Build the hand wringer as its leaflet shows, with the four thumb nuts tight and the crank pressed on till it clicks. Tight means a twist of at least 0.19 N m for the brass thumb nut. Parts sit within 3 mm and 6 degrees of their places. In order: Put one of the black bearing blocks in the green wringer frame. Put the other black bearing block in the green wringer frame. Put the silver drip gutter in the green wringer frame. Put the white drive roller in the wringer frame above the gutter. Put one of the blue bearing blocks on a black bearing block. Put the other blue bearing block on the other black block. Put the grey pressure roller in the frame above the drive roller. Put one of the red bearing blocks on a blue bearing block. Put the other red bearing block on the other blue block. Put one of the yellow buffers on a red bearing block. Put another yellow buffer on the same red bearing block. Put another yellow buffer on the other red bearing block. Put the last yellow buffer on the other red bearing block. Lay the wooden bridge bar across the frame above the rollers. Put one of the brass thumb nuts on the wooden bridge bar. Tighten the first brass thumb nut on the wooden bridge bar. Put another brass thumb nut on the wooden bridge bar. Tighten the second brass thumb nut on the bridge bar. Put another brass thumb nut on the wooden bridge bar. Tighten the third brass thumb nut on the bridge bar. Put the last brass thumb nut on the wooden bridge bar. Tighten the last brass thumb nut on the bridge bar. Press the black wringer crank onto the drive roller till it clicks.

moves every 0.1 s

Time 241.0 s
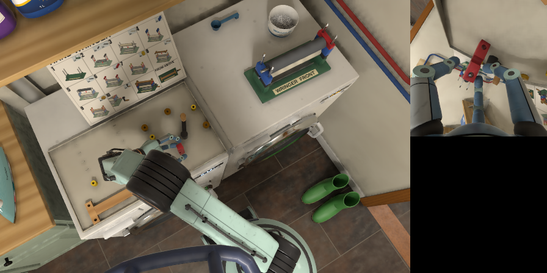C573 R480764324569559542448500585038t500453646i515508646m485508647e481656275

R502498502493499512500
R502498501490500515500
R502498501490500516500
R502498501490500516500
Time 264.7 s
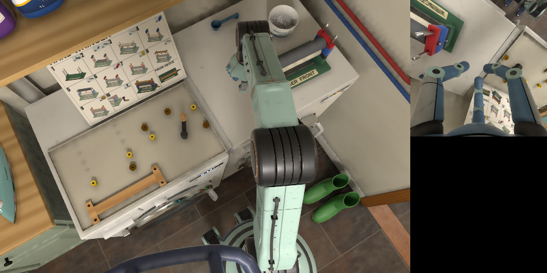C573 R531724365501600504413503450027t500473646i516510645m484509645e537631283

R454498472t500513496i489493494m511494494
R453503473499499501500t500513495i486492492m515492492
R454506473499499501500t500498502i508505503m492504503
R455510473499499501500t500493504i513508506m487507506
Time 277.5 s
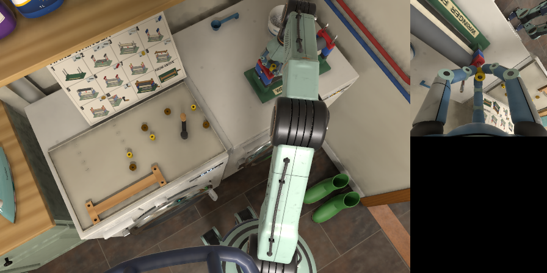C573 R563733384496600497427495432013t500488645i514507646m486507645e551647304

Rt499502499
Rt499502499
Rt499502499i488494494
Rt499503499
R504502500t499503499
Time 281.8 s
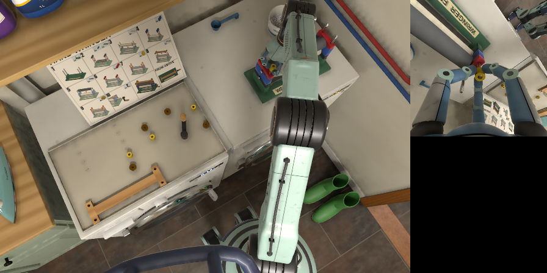C573 R563734384496600497426495432013t500488645i514507646m486507645e551647304

Rt499503499
Rt499503499
R503501500t499503499
R504501501t499503499
Rt499503499
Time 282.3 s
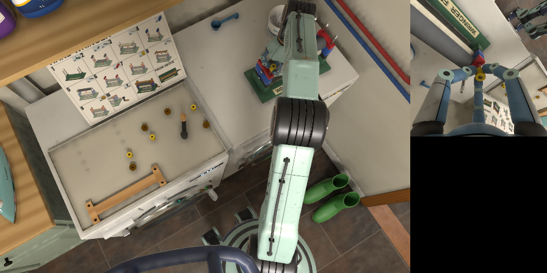C573 R563733384496600497427495432013t500488645i514508646m487507645e551648304

R503501501t499502499
R501501501t499502499i489495495
R500501500t499502499
R501501499t499502499m517492490
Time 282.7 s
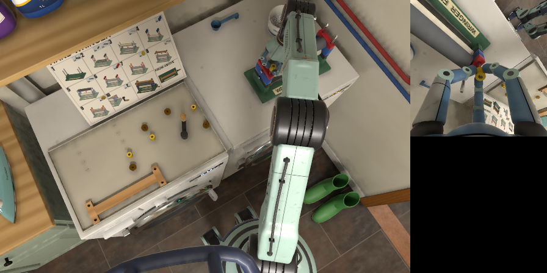C573 R562733384496600497426495432013t500488645i514508646m487507645e551648304

R501501498t499503499m516492490
R502501498t499503499
R503501498t499503499m516493491
R504501498t499504498m516494491
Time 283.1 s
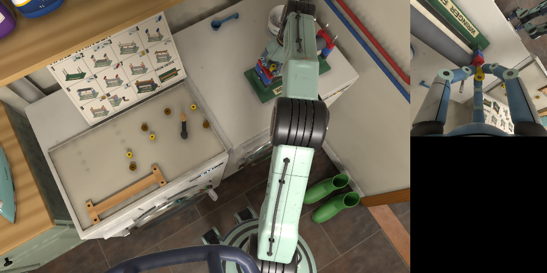C573 R562734384496600497427495432013t500487645i514507646m487506645e551647303

R505501499t499504499i490496496
R505501500t499504499
R504501501t499503499
R503501501t499503499
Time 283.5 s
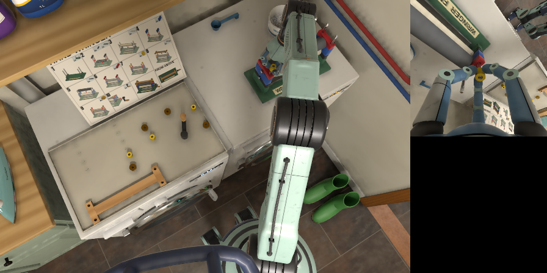C573 R563733384496600497427495432013t500488645i514508646m486507645e551648304

R502501500t499502499i490494495
R502502499t499502499
Rt499502499
Rt499503499
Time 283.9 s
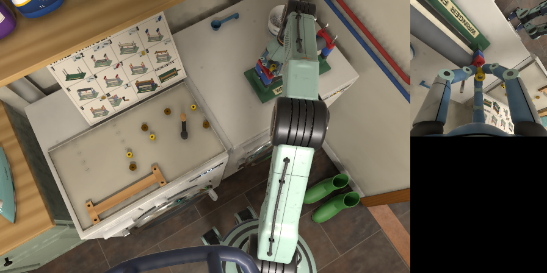C573 R563734384496600497426495432013t500488645i514508646m486507645e551648304

R502501500t499503499
Rt499503498
R502506500t499503498m517493490
R502515499t499503498
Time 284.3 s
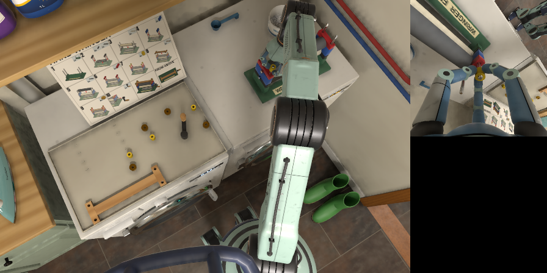C573 R563735384496600497426495432013t500488645i514507646m487507645e551648304

R501520499t499503499
R501517500t499503499m516494491
R501511499t499503499m517493490
Rt499503498
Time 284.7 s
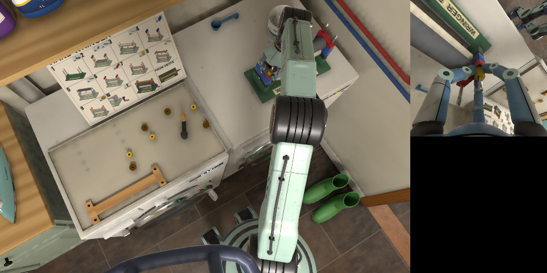C573 R562741384496600497427495432012t500487645i514507646m487507645e551649305

Rt499504499i490496496m516493491
R502502500t499504499
Rt499504499
Rt500502499i495498498m508497496
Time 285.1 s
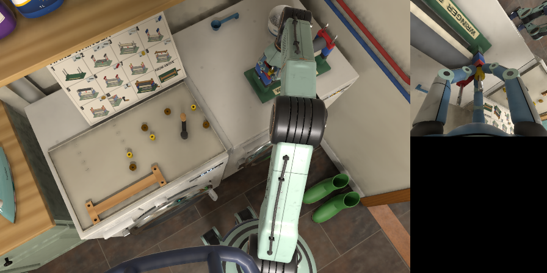C573 R562741384496600497427495432012t500487645i514507646m487507645e551649305

Rt500500499i500499500m501500500
Rt500497500i502501500m498501500
Rt500495500i504502500m497502500
R501501500t500492501i505503500m495503500
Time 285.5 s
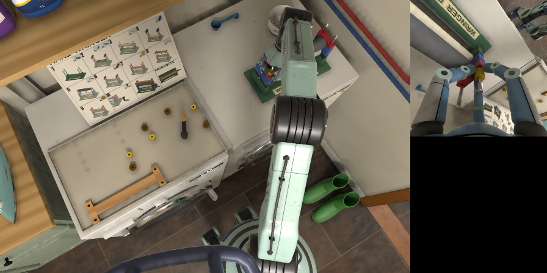C573 R563741384496600497426495432019t500483645i517508646m484508645e551649305

Rt500493501i504503500m494505501
Ri503503500m493505502
Ri501502500m493505502
Rm494504502
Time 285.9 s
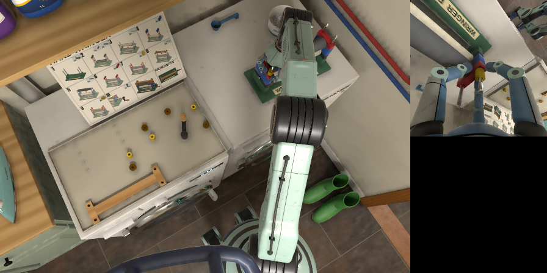C573 R563741384496600497426495432030t500477646i520511646m479512645e551649305

Rt500499500m494504502
R499492500
R498476499m499501501
R492461496m503498500
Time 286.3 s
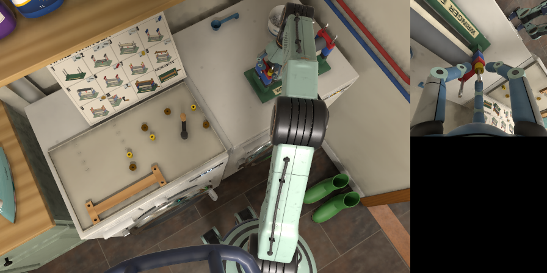C573 R562734384496600497426495432034t500477646i520512646m475515647e551648304

R483456490500499500500m504497499
R471461485500497500500
R461472480500496500500
R454481477500496500500m501499500
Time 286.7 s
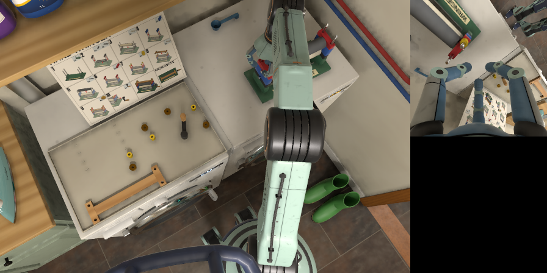C573 R548719377496600497429495429031t500477646i520512646m479512646e545639295

R452487475500496500500
R451494474500496500500
R452501475500496500500
R452508476500495500500
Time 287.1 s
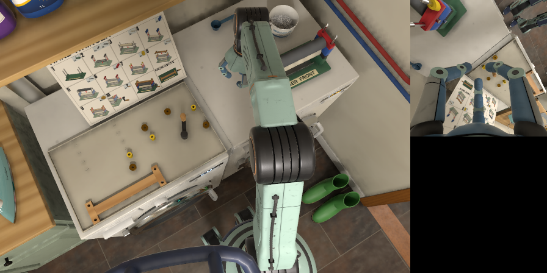C573 R527718366497600498434497425031t500477646i520512646m479512646e537631284

R453515476500495500500
R454520476500496500500
R456521476500496500500
R455522477500496500500
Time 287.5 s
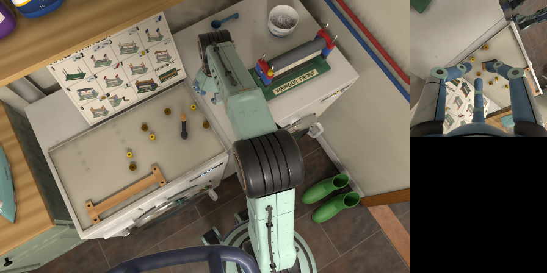C573 R507726355498600498439498421031t500477646i520512646m479512646e531629279

R455522477500496500500
R455522477500496500500
R456522476500496501500
R455523476500496501500
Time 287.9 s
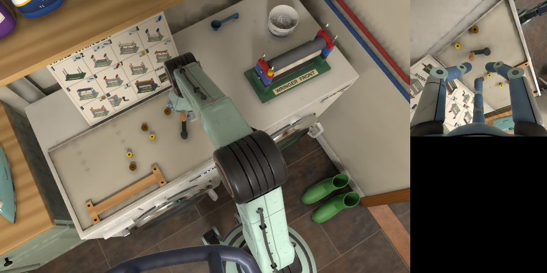C573 R487736345499600499444498417031t500477646i520512646m479512646e523630278

R455522477500496500500
R455522477501496500500
R455523477501495500500
R455522476500495500500
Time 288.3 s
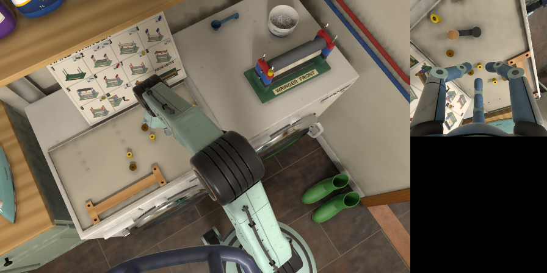C573 R467746335500600500450500413031t500477646i520512646m479512646e514634278

R454522476500496501500
R455522477500496501500
R456522478500496500500
R459522478500496500500
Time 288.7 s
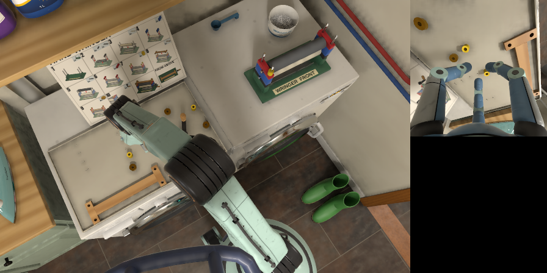C573 R448756325501600500455500411031t500477646i520512646m479512646e502640279

R463521481500496501500
R471519485500497501500
R481517490
R490512495
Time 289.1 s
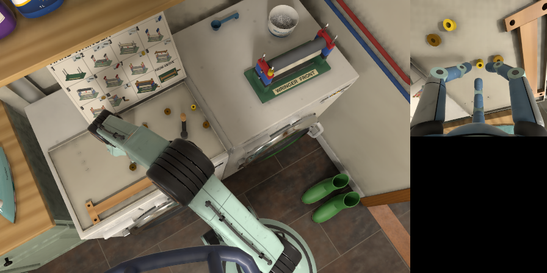C573 R437763319500600500458500409031t500477646i520512646m479512646e493647278

hold
hold
R500500500
hold
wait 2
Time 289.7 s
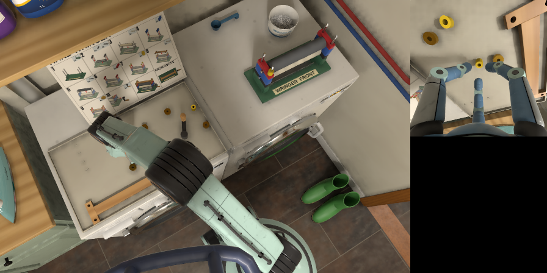C573 R436764318500600500458500409031t500477646i520512646m479512646e492648279

R500509501501499500500
R500518501
R499521500
R499519501
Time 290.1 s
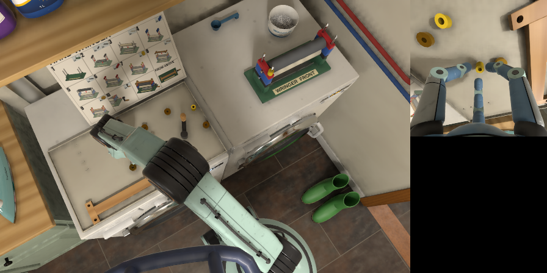C573 R436769319500600500459500409031t500477646i520512646m479512646e490651280

R500515501
R500511500
R500506500
hold
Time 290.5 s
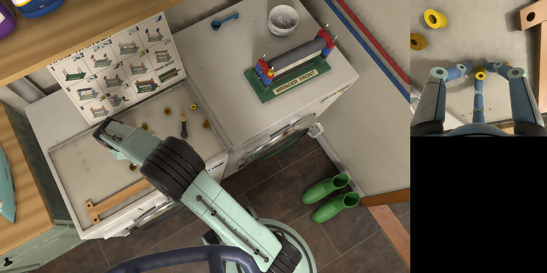C573 R436775319500600500459500409031t500477646i520512646m479512646e488653281

hold
hold
Rt500511500i490494500m510494500
hold
Rt500508500i493496500m508496500
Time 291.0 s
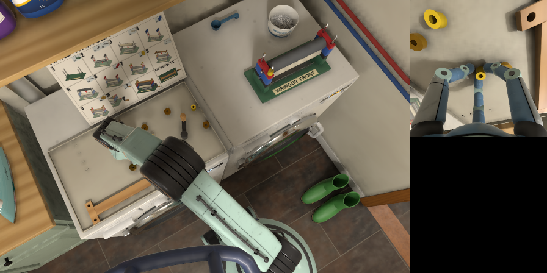C573 R436775319500600500459500409017t500485646i515508647m485508647e488653281

Rt500501498i496498497m504498497
Rt500503497i492496494m509496494
Rt500507495i487493491m513493491
R503493502500501499500i488494493m512495493
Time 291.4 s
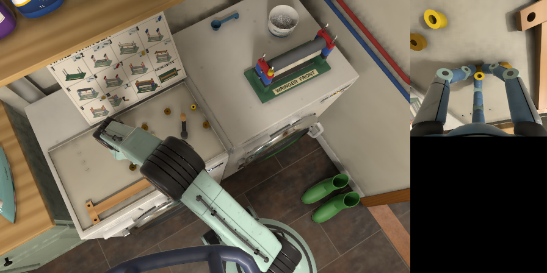C573 R436775319500600500459500409013t500486645i513506645m486506646e488653281

R508479506500503499500i488495494
R517469513500507500500t500506497
R528467520500512500500m512495494
R535469525500515500500
